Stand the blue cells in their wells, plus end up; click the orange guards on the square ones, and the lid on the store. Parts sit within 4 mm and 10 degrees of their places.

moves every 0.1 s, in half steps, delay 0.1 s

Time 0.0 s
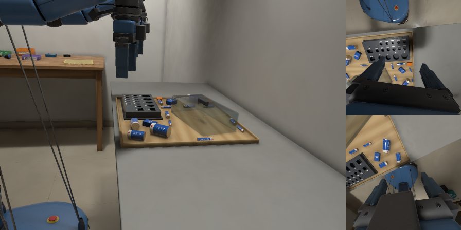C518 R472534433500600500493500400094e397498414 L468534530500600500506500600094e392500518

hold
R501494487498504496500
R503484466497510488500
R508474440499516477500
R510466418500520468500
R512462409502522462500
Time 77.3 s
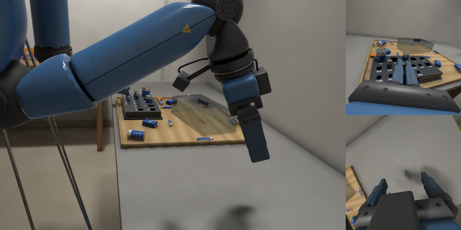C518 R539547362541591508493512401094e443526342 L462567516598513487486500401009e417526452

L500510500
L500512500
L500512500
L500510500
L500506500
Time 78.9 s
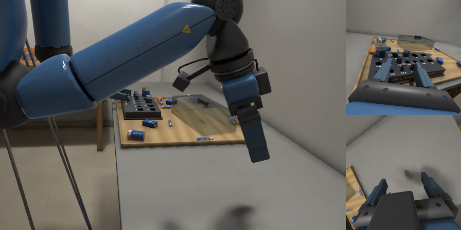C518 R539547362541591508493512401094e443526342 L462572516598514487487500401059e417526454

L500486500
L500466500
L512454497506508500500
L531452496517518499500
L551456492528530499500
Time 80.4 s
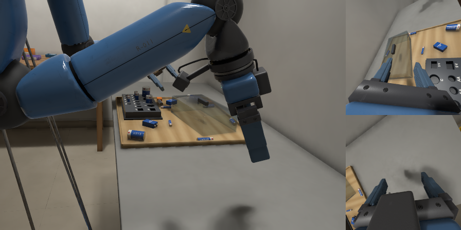C518 R539547362541591508493512401094e443526342 L504554501556552435422559479059e430523469

L580500474544548497500
L581502475545548499500
L583504475545546499500
L583506476546546501500
L583508476546546501500
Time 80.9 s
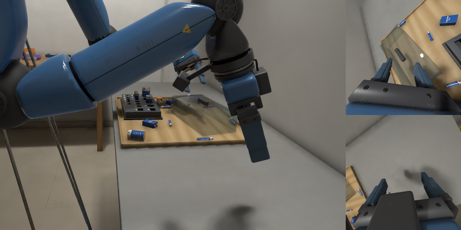C518 R539547362541591508493512401094e443526342 L525555494531575442425557534059e448517475

L583510475546546501500
L581514475546546502500
L576522475547546504500
L572530475547546504500
L559540476545544503500
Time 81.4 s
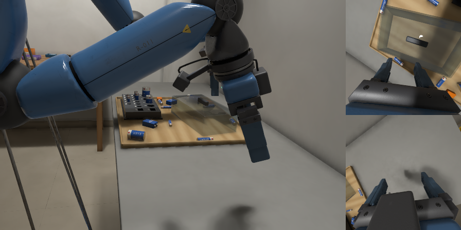C518 R539547362541591508493512401094e443526342 L549560487506597475455525586059e470506471

L547554478538540504500
L529558486528530504500
L511552495513514501500
L502538499504504498500
L498516501
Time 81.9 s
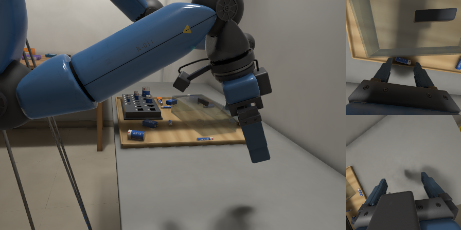C518 R539547362541591508493512401094e443526342 L559573483499600500481500598059e483497464

L498502501
hold
hold
hold
hold
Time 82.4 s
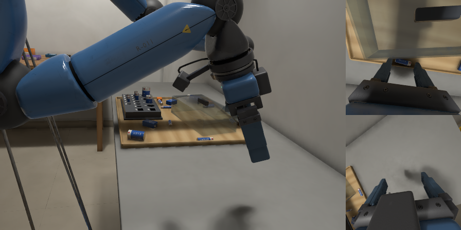C518 R539547362541591508493512401094e443526342 L558574483500600500481500598059e483497464

L500508500
L501518502
L501524502
L501524502
L500522500
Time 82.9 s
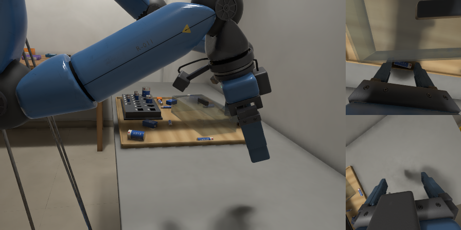C518 R539547362541591508493512401094e443526342 L559579483500600500481500598059e485495464

L500516500
L500510500
L499506498
hold
L500500500
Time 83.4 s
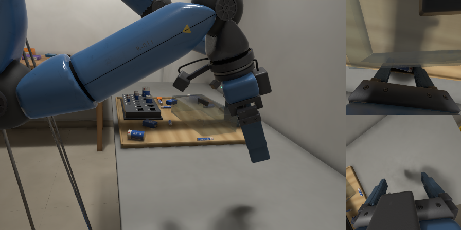C518 R539547362541591508493512401094e443526342 L559582483500600500481500598059e488491465

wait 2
L500498500500500500460
L500498500500500500460
L500500500500500500460
L500500500500500500460
L500498500500500500490
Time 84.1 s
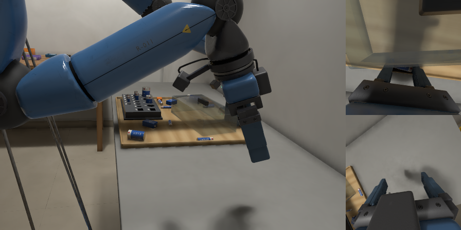C518 R539547362541591508493512401094e443526342 L559582483500600500481500598050e488491465

L502488499502500499490
L504476498501498497490
L510466494501492491500
L517460484499484487500
L517448467495476483500
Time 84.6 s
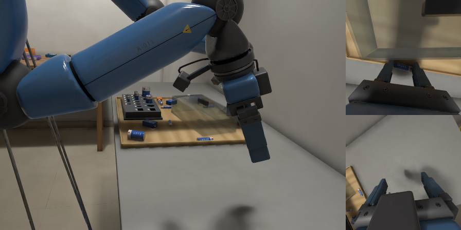C518 R539547362541591508493512401094e443526342 L561577482504600501477500597050e484496463

L515434453493468479500
L504428436491464482500
L493426421486464486500
L478430410482464492500
L462438403481464497500
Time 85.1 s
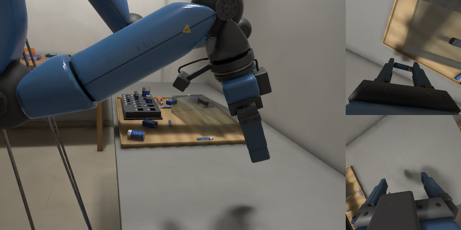C518 R539547362541591508493512401094e443526342 L562558466521598496449514585050e472508456

L443454404484464502500
L425474412486464508500
L408502434490464513500
L395528461494464518500
L391552489500464522500
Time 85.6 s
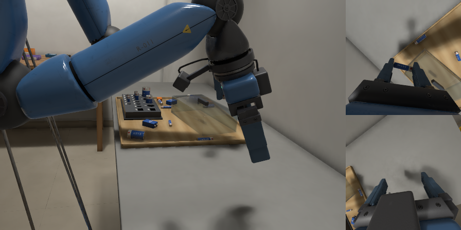C518 R539547362541591508493512401094e443526342 L542551444518598491423520560050e458517448

L397568512505466522500
L415574524506472519500
L433570527506478515500
L452568524506482510500
L465566519505486507500
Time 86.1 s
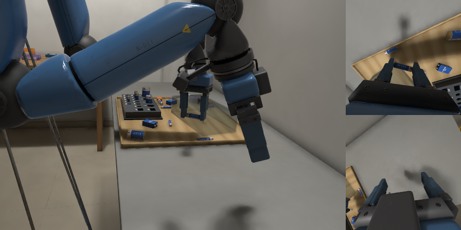C518 R539547362541591508493512401094e443526342 L520567447504600497408505539050e439524447

L479562513504492505500
L490554506
L497530503
hold
L500500500
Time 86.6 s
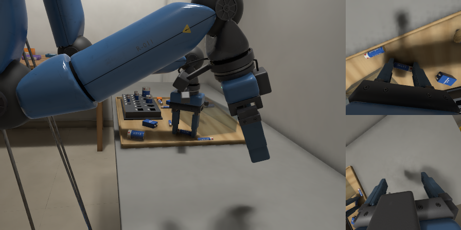C518 R539547362541591508493512401094e443526342 L515582450500600500405500532050e435525448

hold
L500500500500500500510
L500500500500500500509
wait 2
L500496500
L500480500500502500500
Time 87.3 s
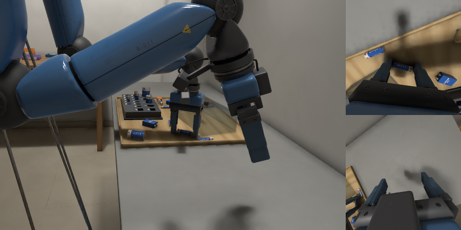C518 R539547362541591508493512401094e443526342 L515582450500600500405500532059e435525448

L500466500501508497500
L496468502502524495500
L495476504505540491500
L496482506506554489500
L497486508507564484500
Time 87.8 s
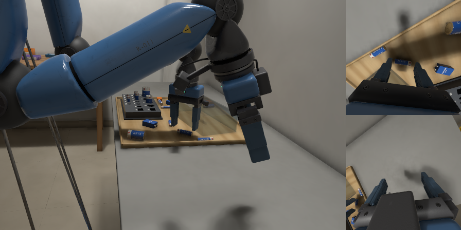C518 R539547362541591508493512401094e443526342 L514576451504600502413503549059e432525447

L499488507508566482500
L500490504508566484500
L500490504508566484500
L497490503508566484500
L497490503508566482500
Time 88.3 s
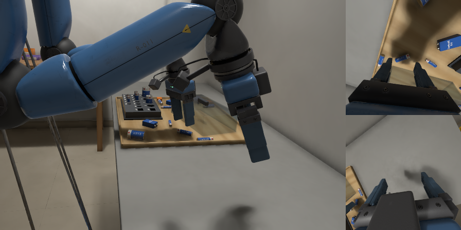C518 R539547362541591508493512401094e443526342 L514572452521598501459508591059e422526447

L497492503508566482500
L496492502508564482500
L496492500506562482500
L497494499505556485500
L497498499503546486500
